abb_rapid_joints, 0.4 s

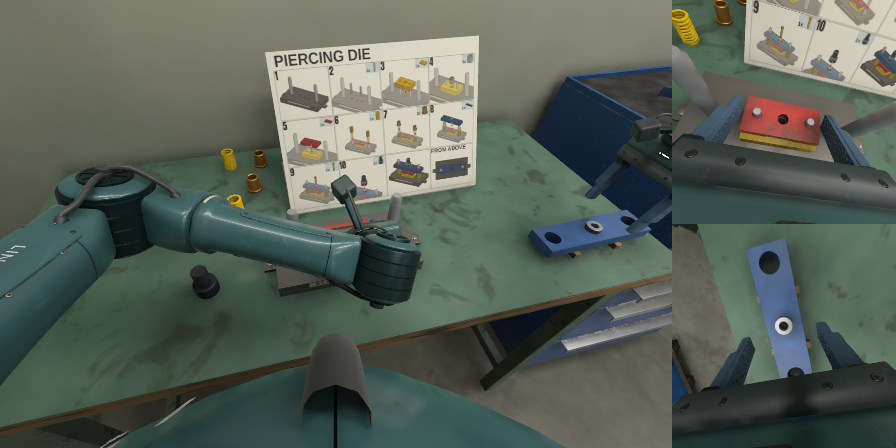R joints 104 61 -119 60 -62 84 -110, 493 -487 932, -6 24 -97, 97 23 0, 78. L joints 75 6 -98 109 -156 108 110, 456 -16 916, 78 17 -60, 22 -98 0, 97. Torso joints 378. Base. Head 0 47. Camera 109 0 1305, 68 0 -73, 0 -100 0
T_ROB_R: MoveAbsJ [104.2,61.2,-119.0,59.5,-62.2,84.4,-110.1], vmax, fine, tool0;
T_ROB_R: g_MoveTo 77.5;
T_ROB_L: MoveAbsJ [74.7,6.1,-98.2,108.6,-156.4,108.5,110.3], vmax, fine, tool0;
T_ROB_L: g_MoveTo 96.6;
Set_torso [377.6];
Set_base [0.0,0.0,0.0];
Set_head [-0.1,47.0];

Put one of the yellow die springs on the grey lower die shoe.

T_ROB_R: MoveAbsJ [104.6,61.2,-119.0,59.5,-62.2,84.8,-110.0], vmax, fine, tool0;
T_ROB_L: MoveAbsJ [85.5,5.8,-98.4,111.0,-145.4,107.8,113.0], vmax, fine, tool0;
T_ROB_L: g_MoveTo 64.6;
Set_torso [374.2];
Set_head [0.0,47.0];
